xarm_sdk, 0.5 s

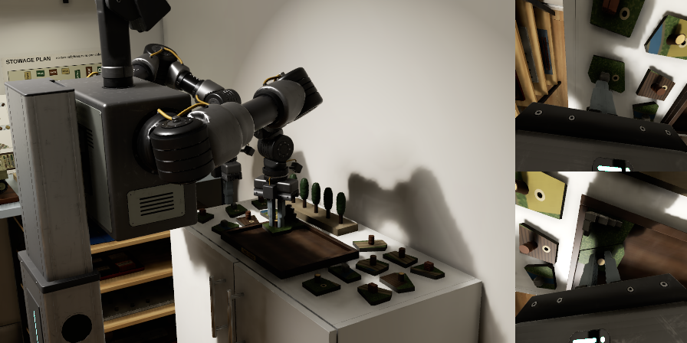R 489 100 835, 0 0 -100, 50 -87 0, 14. L 469 331 838, 2 -1 -100, -10 -99 1, 0. Base. Camera -431 -1379 1481, 49 83 -28, 86 -51 -3
right.set_servo_cartesian([489.4, 100.2, 835.3, -179.8, -0.1, 29.8])
right.set_gripper_position(108)
left.set_servo_cartesian([469.2, 330.7, 838.4, 179.5, -1.3, -6.0])
left.set_gripper_position(0)
base.move(0.0, 0.0, 0.0)

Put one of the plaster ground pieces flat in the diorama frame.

right.set_servo_cartesian([493.5, 104.1, 834.1, -179.8, 0.1, 29.6])
right.set_gripper_position(201)
left.set_servo_cartesian([468.0, 335.8, 824.3, 180.0, 0.2, -6.0])
left.set_gripper_position(201)
